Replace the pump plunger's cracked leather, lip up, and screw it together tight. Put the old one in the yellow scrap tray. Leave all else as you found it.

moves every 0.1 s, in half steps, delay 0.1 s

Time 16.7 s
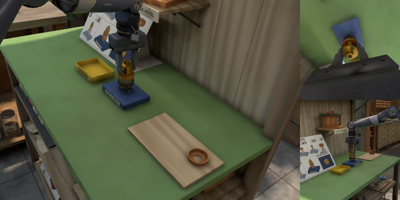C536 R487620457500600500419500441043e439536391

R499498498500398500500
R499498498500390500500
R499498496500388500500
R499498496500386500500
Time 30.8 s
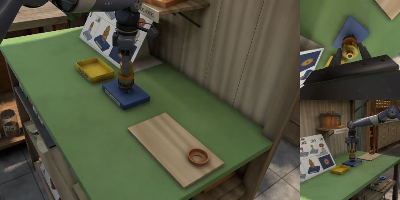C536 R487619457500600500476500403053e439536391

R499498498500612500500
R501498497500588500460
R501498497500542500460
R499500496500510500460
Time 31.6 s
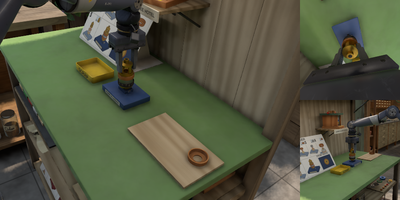C536 R487619457500600500418500443043e439536391

R499498498500428500500
R499498498500398500500
R499498498502390499500
R499498496502390499500
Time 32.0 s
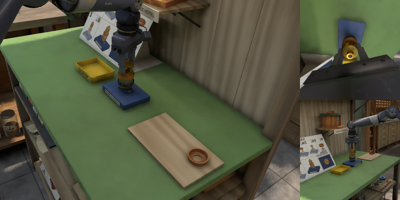C536 R487619457500600499470500405043e439536391

R499498496502388499500
R499498496501388502500
R499498496501388502500
R498498494501388502500
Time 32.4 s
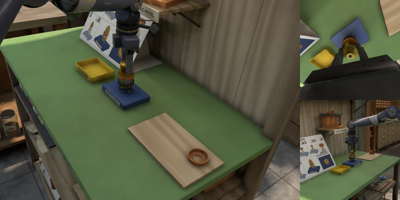C536 R487619457500600499552499414043e439536392

R498498494501388502500
R498498494501388502500
R498498494501388502500
R500498494501388502500
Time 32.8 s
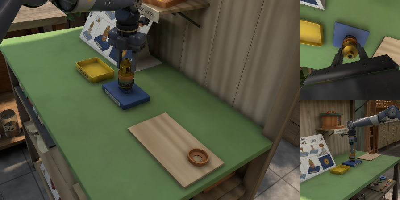C536 R487619457501600500598499482043e439536392

R500498494501388502500
R500498494501388502500
R500498494501388502500
R502498493501390502500
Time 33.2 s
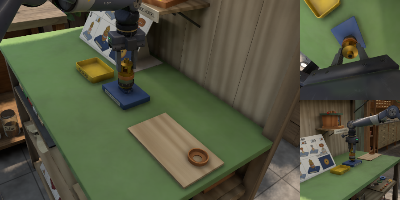C536 R487619457501600500585499553043e439536391

R502498493501390502500
R502498495500414500500
R502498495500458500500
hold
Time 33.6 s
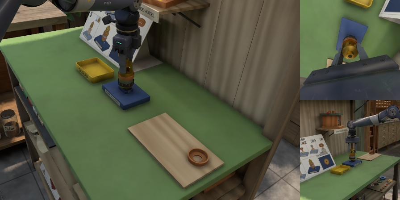C536 R486619457500600500530500595043e439536391

hold
R502498495500502500510
hold
hold
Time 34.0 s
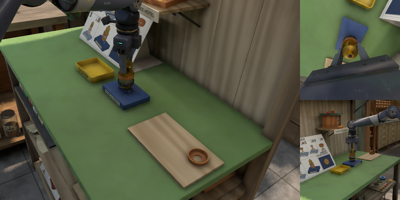C536 R487619457500600500529500596050e439536391

hold
R499500498500508500500
R499500498500546500500
R499498498500588500500
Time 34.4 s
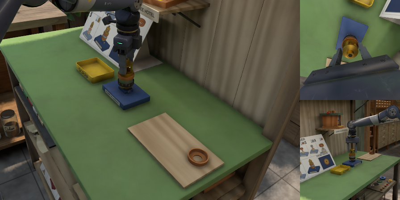C536 R487619457500600500544500590053e439536391

R499498498500608500500
R499498498500612500500
R499498498500612500500
R499498498500612500500
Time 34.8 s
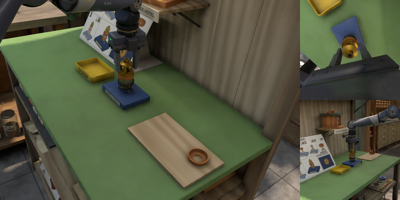C536 R487619457500600500596500529053e439536391

R501498497500612500500
R501498497501612502500
R499500496501610502500
R499500496500612500500
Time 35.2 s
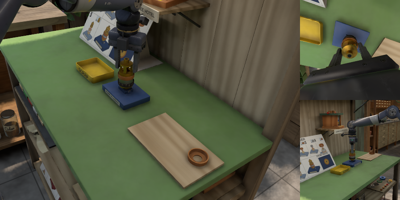C536 R487619457500600500590500457053e439536391

R499498498500612500500
R499498498500612500500
R499498498498612501500
R499498498500610500500
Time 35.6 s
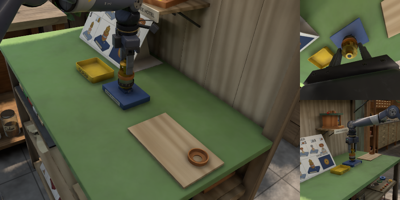C536 R487619457500600499517499401053e439536391

R499498498500610500500
R499498498500612500500
R499498498500612500500
R499498498500604500460
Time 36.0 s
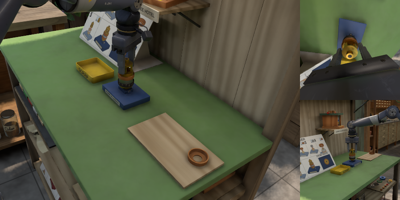C536 R487619457500600500438500421053e439536391

R499498498500566500460
R501498497500524500460
R501498496500504500490
R501498496500492500490
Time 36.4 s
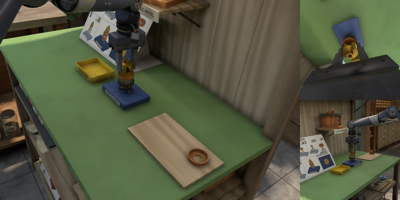C536 R487619457500600500418500443043e439536391

R501498496500452500490
R499496498500408500500
R499494496502388499500
R499494496502384499500
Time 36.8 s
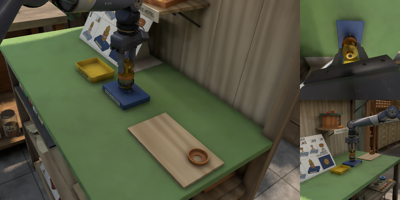C536 R487619457500600499461500408043e439536391

R499492496502384499500
R499492496502384499500
R499490496503384501500
R501490496501384502500
